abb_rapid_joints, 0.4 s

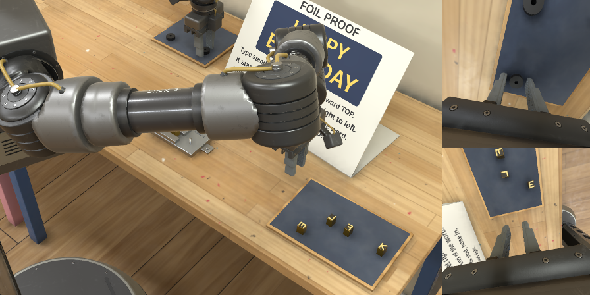R joints 109 40 -119 103 -71 10 37, 523 -321 124, 0 0 -100, -91 -41 0, 23. L joints 96 22 -122 81 -62 10 88, 588 230 25, 0 0 -100, 88 47 0, 35. Torso joints 766. Base. Camera -10 -1035 1055, 32 63 -71, 89 -45 1
T_ROB_R: MoveAbsJ [109.0,40.3,-118.6,103.2,-71.2,10.1,36.9], vmax, fine, tool0;
T_ROB_R: g_MoveTo 22.9;
T_ROB_L: MoveAbsJ [96.1,21.7,-121.7,81.1,-61.6,9.7,88.3], vmax, fine, tool0;
T_ROB_L: g_MoveTo 35.4;
Set_torso [765.9];
Set_base [0.0,0.0,0.0];

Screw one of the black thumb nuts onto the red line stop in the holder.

T_ROB_L: MoveAbsJ [96.1,21.7,-121.6,81.0,-61.7,9.8,88.2], vmax, fine, tool0;
T_ROB_L: g_MoveTo 0.4;
